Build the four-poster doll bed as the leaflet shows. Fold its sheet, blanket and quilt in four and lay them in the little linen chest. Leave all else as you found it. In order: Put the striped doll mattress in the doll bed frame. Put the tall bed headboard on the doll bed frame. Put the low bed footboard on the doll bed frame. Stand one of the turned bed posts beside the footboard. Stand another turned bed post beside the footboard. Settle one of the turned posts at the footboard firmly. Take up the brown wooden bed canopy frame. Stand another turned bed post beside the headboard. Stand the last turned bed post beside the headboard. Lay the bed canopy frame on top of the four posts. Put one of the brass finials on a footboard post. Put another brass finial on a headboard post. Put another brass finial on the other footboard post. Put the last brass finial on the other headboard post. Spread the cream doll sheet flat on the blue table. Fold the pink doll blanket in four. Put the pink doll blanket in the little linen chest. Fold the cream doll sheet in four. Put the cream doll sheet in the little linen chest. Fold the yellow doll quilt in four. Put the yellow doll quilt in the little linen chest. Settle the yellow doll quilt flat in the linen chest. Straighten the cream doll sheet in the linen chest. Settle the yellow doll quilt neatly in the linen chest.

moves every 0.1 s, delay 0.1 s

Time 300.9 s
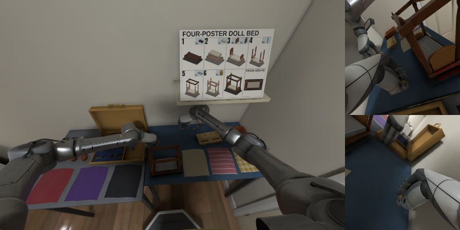C546 R523682390502599511401500512005t516537634i526559635m506558634r489546561e586617307 L467682350500600500403500478005t517461634i525440636m506439635r489446632e380599294 E496545

R508489460500498501500t500508497 L500465497
R508490458t500508497 L501465497
R508491458499498500500t500508497 L500465497
R508492458499498500500t499508498 L500466498
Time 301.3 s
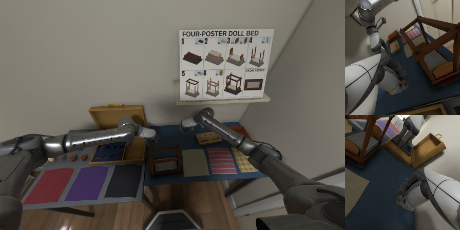C546 R525678374501599511400500510005t516537634i526559635m506558634r489546560e598621296 L467668350500600500403500478005t517461634i526440636m506439635r489446632e375592295 E496545

R508492459499498500500t499508498 L500467497
R508491459500498500500t499508498 L500466497e494478505
R508490459500498500500t499508498 L500466495
R507488459499498500500t499508498 L500466493
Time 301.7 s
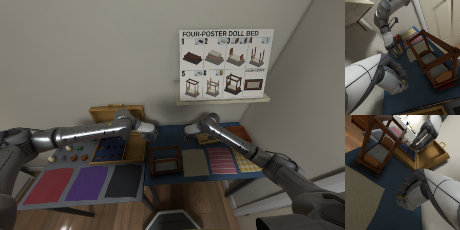C546 R528674357501599512400500507005t516537634i526559635m506558634r489546560e608623285 L467654349500600500403500478005t517461634i526440636m506439635r489446632e372584296 E496545

R505484461499497500500t499508498 L501470485
R502479464499496500500t499508498 L501474479
R499473468499494500500t499508498 L502480473
R497469472499493500500t499508498 L501484471
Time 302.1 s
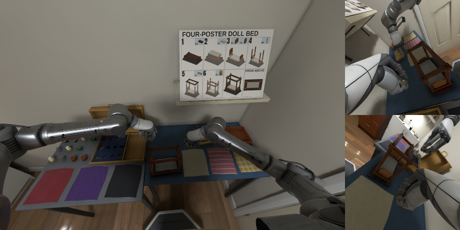C546 R529666343501599511400500502005t516537634i526559635m506558634r489546560e616621278 L467644342500600500403500478005t517461634i526440636m506439635r489446632e368579294 E496545

R496467474499493500500t499508498 L502491472
R496466475499493500500t499508498 L501497476
R495465476499493500500t499508497 L501504482
R493465476500493500500t499508497 L501507488
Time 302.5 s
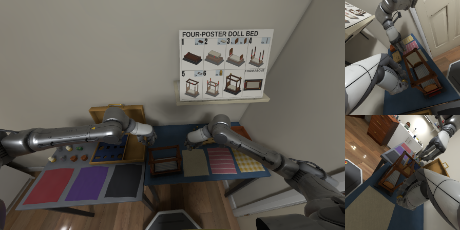C546 R528653333500599511400501492005t516537634i526559635m506558634r489546560e621616279 L468642332500600500403500478005t517461634i526440636m506439635r489446632e365580290 E496545

R488469475500494500500t498508498m500499500 L501506493
R481474475499494500500t498508498e492500512
R474480476499495501500t498508498
R470486478499496501500t498508497m500498499
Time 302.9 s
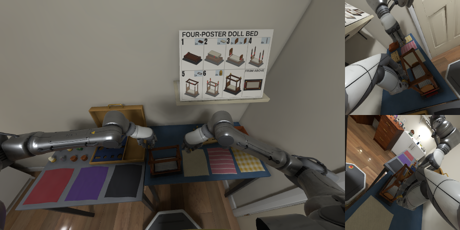C546 R520642323499599511401500484005t516537634i526559635m506559635r489546560e618615283 L468644331500600500403500478005t517461634i526440636m506439635r489446632e365581289 E496545

R471494482500497500500t498508497
R475501486500498500500t498508498
R482506491t498507498
R489509495t498508497
